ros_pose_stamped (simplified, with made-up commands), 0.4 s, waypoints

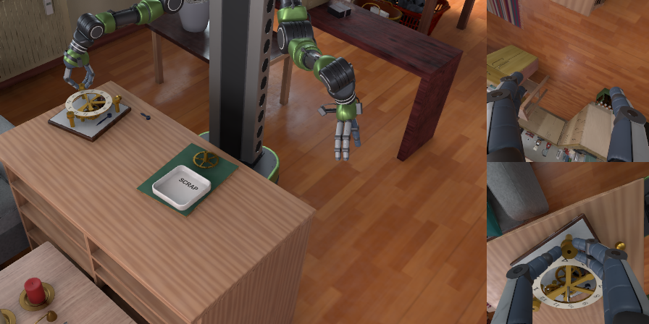R 479 -369 883, 0 -1 -100, -86 51 0, 15, tips 0 -17 144, 12 15 145, -12 16 146. L 532 686 1057, 33 34 -88, -94 6 -33, 126, tips 0 75 145, 12 -74 147, -12 -74 147. Base. Camera 1766 919 2073, -68 -31 -67, -45 89 4
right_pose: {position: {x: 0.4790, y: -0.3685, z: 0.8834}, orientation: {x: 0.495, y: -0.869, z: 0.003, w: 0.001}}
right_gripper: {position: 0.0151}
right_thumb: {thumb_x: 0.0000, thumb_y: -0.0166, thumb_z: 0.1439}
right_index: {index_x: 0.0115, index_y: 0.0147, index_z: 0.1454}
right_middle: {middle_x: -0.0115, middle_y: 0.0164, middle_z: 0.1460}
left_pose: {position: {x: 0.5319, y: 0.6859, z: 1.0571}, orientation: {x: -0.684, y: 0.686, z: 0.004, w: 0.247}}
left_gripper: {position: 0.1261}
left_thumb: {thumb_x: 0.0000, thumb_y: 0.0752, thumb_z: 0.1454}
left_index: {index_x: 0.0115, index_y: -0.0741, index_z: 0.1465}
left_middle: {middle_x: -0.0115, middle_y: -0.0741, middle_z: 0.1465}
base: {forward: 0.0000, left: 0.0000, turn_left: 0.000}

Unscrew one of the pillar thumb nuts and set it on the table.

right_pose: {position: {x: 0.4776, y: -0.3683, z: 0.8843}, orientation: {x: 0.366, y: -0.931, z: 0.000, w: 0.002}}
right_gripper: {position: 0.0177}
right_thumb: {thumb_x: 0.0000, thumb_y: -0.0186, thumb_z: 0.1440}
right_index: {index_x: 0.0115, index_y: 0.0169, index_z: 0.1456}
right_middle: {middle_x: -0.0115, middle_y: 0.0183, middle_z: 0.1462}
left_pose: {position: {x: 0.5318, y: 0.6860, z: 1.0571}, orientation: {x: -0.685, y: 0.686, z: 0.003, w: 0.247}}
